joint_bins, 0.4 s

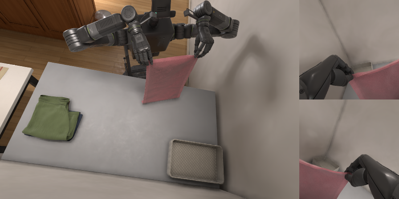R joints 145 50 -74 121 -98 88 -99, 411 -130 448, 48 26 -84, 87 -7 48, 0, tips 15 41 124, 22 52 126, 2 49 124, -13 47 122, -27 49 109. L joints 138 48 -65 122 79 -94 81, 410 129 448, 49 -25 -83, -87 -7 -49, 0, tips 15 -41 124, 22 -51 126, 3 -51 126, -12 -47 122, -28 -49 109. Torso joints 189. Base. Camera 813 -310 1039, -33 20 -92, 25 96 12

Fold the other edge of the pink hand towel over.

135 128 133 133 133 135 133 0 128 128 128 128 128 128 128 128 128 128 128 128 128 128 128 135 128 134 133 133 121 133 0 128 128 128 128 128 128 128 128 128 128 128 128 128 128 128 128 128 128 128
